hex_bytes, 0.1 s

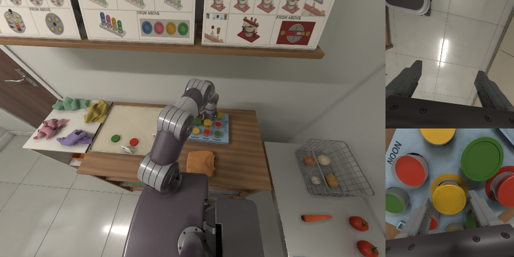R 108 777 556, 1 100 0, -65 0 76, 65. L -412 652 -474, 0 100 0, -7 0 -100, 94. Base. Head -86 57. Camera 844, 0 84 54, 100 0 0

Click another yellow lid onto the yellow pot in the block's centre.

8008008008008008003FF800800800800800800000800800800800800
